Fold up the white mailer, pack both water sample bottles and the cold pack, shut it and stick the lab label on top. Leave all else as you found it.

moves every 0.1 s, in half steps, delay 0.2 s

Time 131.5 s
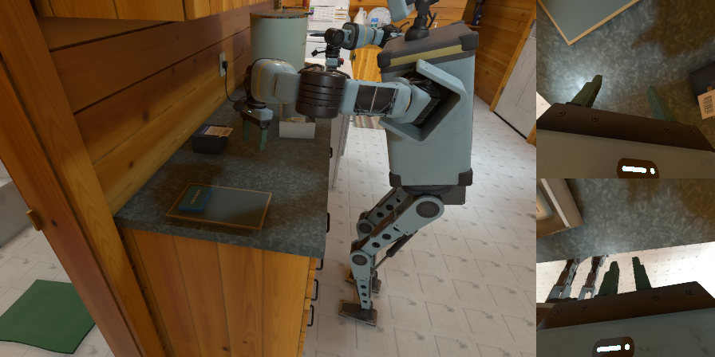C534 R577605618500600500509500600024e649554644 L486612468490599491435500576082e529549406

L410502408498454500500
L410502412498456502505e492504514
L412502414500456502500e486502526
L414504416500456502503
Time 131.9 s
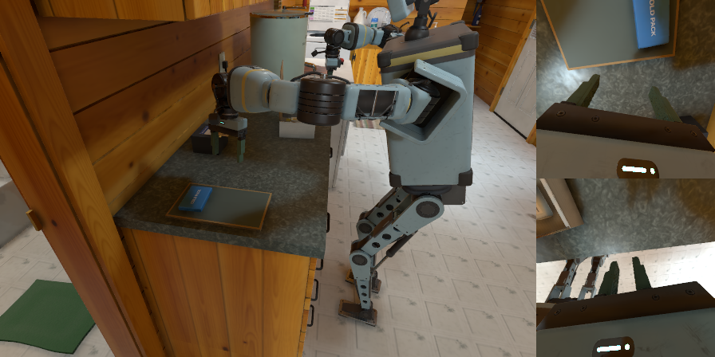C534 R577605618500600500509500600024e649554644 L467613447494599488413501549091e529552404

L424520426498462502500
L434542436498468502500
L456556462500480502500e478532546
L482566486e486528526
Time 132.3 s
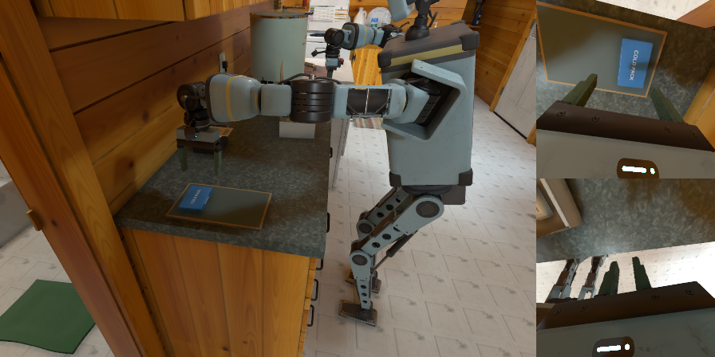C534 R577605618500600500509500600024e649553644 L450616430498599486402501521095e525554412

L496550500
L500522502
hold
hold
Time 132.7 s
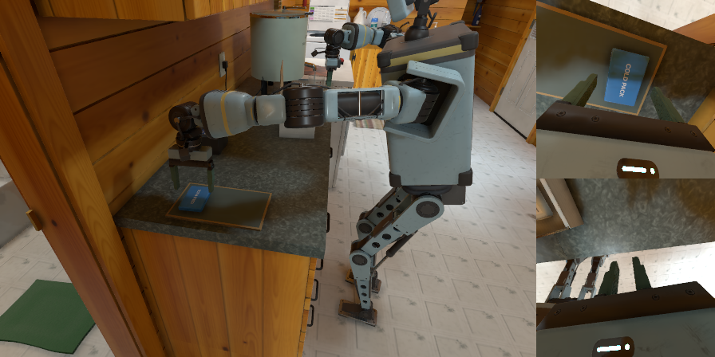C534 R577605618500600500509500600024e649554644 L446627426498599487401500514095e522561418

hold
hold
L500520500500500500495
L502538500500502500492
L502542502
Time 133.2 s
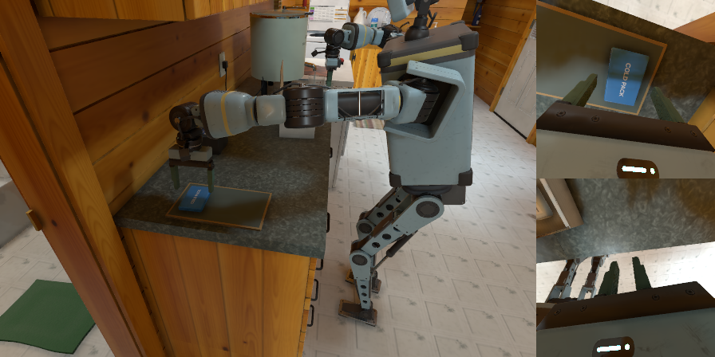C534 R577605618500600500509500600024e649554644 L446627426498599487401500515095e522561418

L502532502
L502524502
L500516500500502500500
L500508500
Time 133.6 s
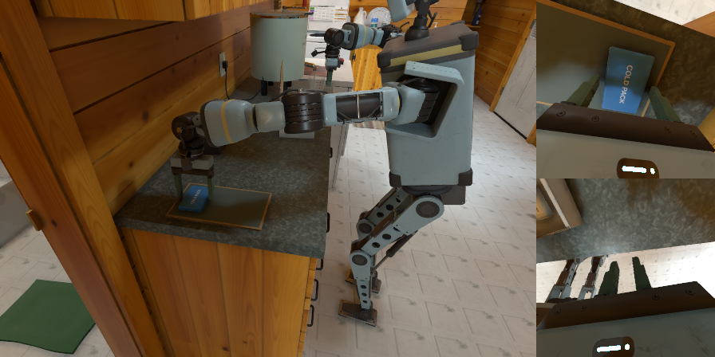C534 R577605618500600500509500600024e649554644 L446635426498599486401500516087e522565418

hold
hold
L500502500500500498481
hold
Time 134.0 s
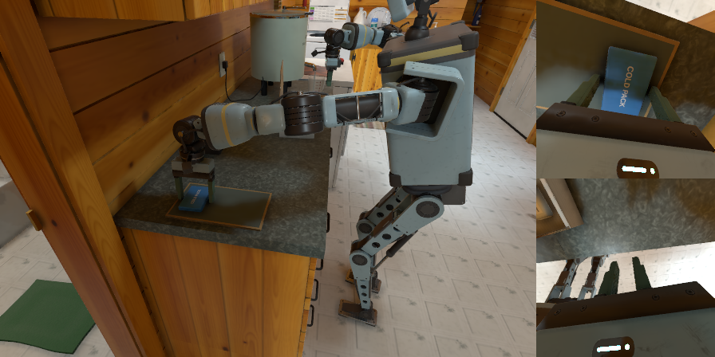C534 R577605618500600500509500600024e649554644 L446637426497599487401499516087e522566418

hold
L502502500500500500496
hold
hold
